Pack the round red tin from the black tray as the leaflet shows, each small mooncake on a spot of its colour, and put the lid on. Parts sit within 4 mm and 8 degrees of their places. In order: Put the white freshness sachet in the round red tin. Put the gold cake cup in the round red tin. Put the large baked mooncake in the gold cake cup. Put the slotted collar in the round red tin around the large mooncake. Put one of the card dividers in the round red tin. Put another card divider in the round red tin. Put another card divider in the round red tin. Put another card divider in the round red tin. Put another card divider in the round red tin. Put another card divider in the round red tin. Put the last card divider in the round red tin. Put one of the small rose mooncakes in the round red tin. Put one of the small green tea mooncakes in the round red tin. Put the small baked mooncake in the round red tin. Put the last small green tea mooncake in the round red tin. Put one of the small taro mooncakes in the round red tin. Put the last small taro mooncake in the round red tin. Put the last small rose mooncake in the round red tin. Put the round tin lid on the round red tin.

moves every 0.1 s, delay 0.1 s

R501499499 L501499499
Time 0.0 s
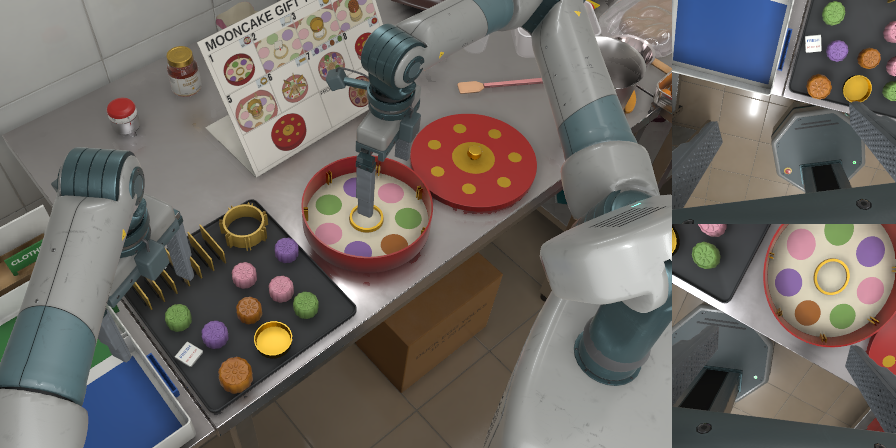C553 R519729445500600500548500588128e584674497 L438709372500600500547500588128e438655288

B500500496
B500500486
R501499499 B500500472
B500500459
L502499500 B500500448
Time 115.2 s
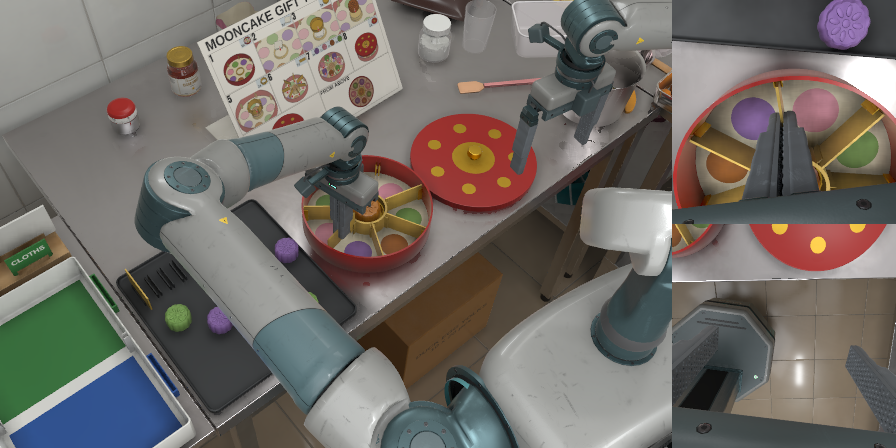C553 R590729461500600499587500549128e673674470 L501778456500600500421500562001e449680395

L500507499
L500507499
L499507499
L499506499
L499504498
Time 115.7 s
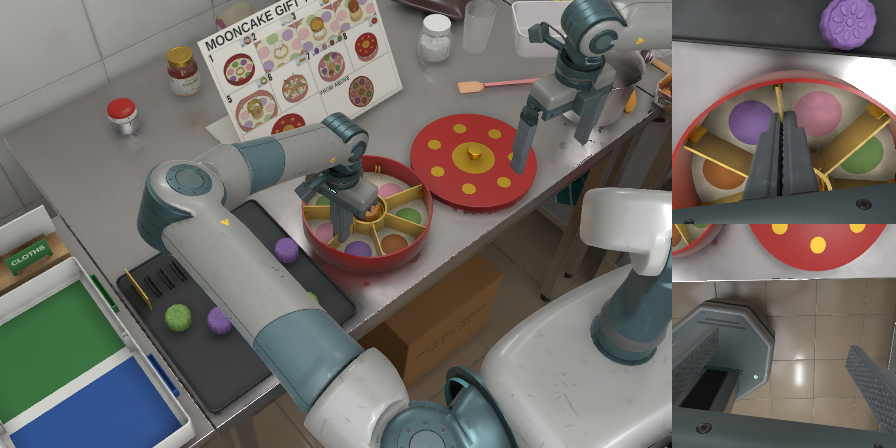C553 R590729461500600499587500549128e673674470 L501781456500600500421500562001e449682395

L500502498
hold
hold
hold
L500500499500500500513
hold
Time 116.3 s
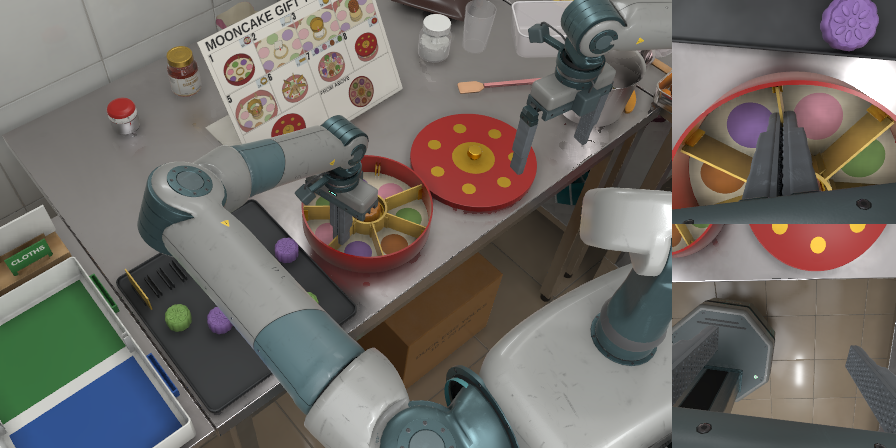C553 R590729461500600499587500549128e673674470 L501782456500600500421500562001e449683396

hold
hold
hold
L500488498
L499476498
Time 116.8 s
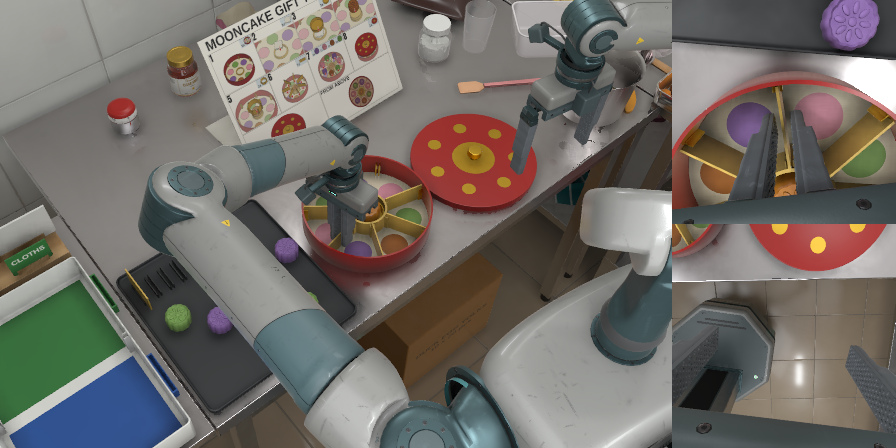C553 R590729461500600499587500549128e673674470 L501782456500600500421500562014e449683396

L498462498500499500500e499478495
L496455498500498500500e498472492
L488458495500492500500
L476466491500486500500
L460479486499480499500
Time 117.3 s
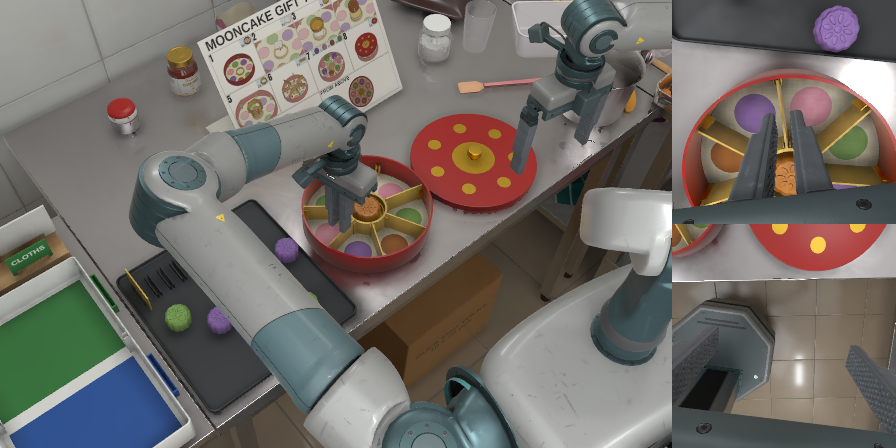C553 R590729461500600499587500549128e673674470 L500769455500600500420500560014e448675393

L446489482499477499500
L437496479499476500500
L433498478500476500500
L432499477500475500500e471500459
L431499477500475500500
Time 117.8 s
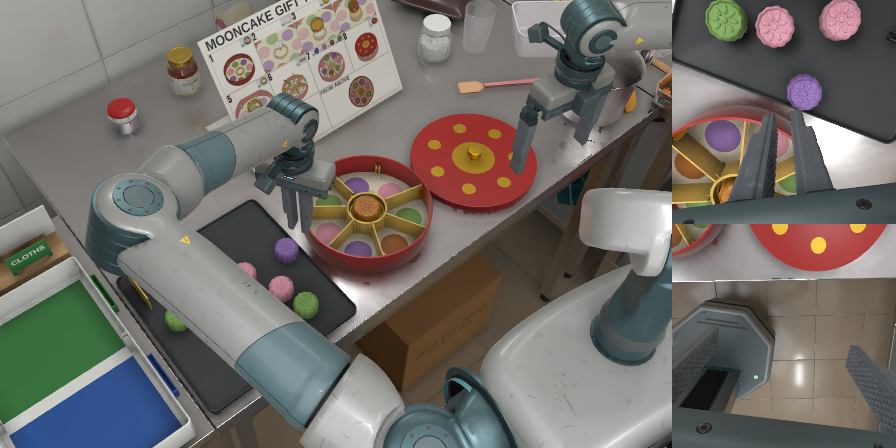C553 R590729461500600499587500549128e673674470 L476764448501600500404501529014e434672375

L431499477500475500500
L431500478500475501500
L431500477500475501500
L431500477500475501500
L431499477500475500500e486503469
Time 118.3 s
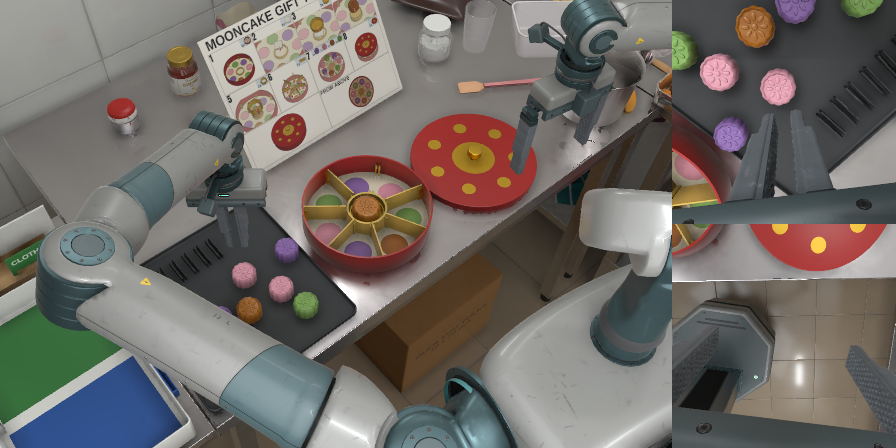C553 R590729461500600499587500549128e673674470 L451764440501600500400501498014e426673362

L431500477500475500500e488504472
L432500478500475500500
L435501479500475501500
L441505480500476501500
L450510483499476501500
